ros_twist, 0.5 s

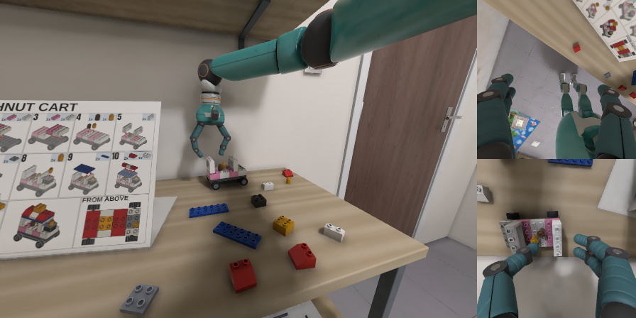R 597 -375 119, 2 4 -100, 41 91 4, 54, tips 0 -36 145, 12 34 146, -12 35 146. L 456 221 342, 0 0 -100, 0 -100 0, 126, tips 0 75 145, 12 -74 147, -12 -74 147. Base. Head -46 15. Camera 170 -67 236, 67 -69 -27, -72 -70 0

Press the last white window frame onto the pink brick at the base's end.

right_twist: {linear: {x: -0.018, y: -0.035, z: 0.001}, angular: {x: 0.02, y: -0.02, z: -0.02}}
right_gripper: {position: 0.060}
right_thumb: {thumb_x: 0.000, thumb_y: 0.000, thumb_z: 0.000}
right_index: {index_x: 0.000, index_y: 0.000, index_z: 0.000}
right_middle: {middle_x: 0.000, middle_y: 0.000, middle_z: 0.000}
left_twist: {linear: {x: 0.000, y: 0.000, z: 0.000}, angular: {x: 0.00, y: 0.00, z: 0.00}}
left_gripper: {position: 0.126}
left_thumb: {thumb_x: 0.000, thumb_y: 0.000, thumb_z: 0.000}
left_index: {index_x: 0.000, index_y: 0.000, index_z: 0.000}
left_middle: {middle_x: 0.000, middle_y: 0.000, middle_z: 0.000}
cmd_vel: {linear: {x: 0.000, y: 0.000}, angular: {z: 0.000}}
head: {pan: 0.00, tilt: 0.00}
